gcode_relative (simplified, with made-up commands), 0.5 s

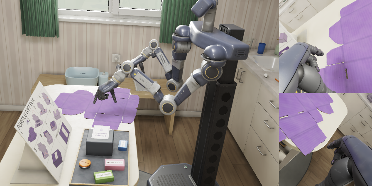R 312 -368 932, 0 -1 -100, 100 0 0, 72, tips 15 -12 123, 15 105 124, 6 43 75, -10 40 68, -22 39 62. L 573 -5 931, 0 0 -100, -100 0 0, 72, tips 15 12 123, 16 -105 124, 6 -43 74, -10 -40 66, -22 -39 59. Base. Camera 832 1569 1747, -25 -87 -43, -97 24 7

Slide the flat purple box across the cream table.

T1 G91 G1 X31.6 Y8.8 Z1.6 A0.6 B1.6 C-3.7 S48.6
T1 M100 (thumb) 0.3 15.9 0.6
T1 M100 (index) -0.2 -17.9 -2.5
T1 M100 (ring) -0.2 0.1 -3.0
T1 M100 (little) 0.8 -0.2 -1.0
T2 G91 G1 X8.5 Y10.7 Z2.5 A0.5 B1.7 C-3.7 S43.7
T2 M100 (thumb) 0.2 -17.2 -0.9
T2 M100 (index) -0.7 25.0 -14.4
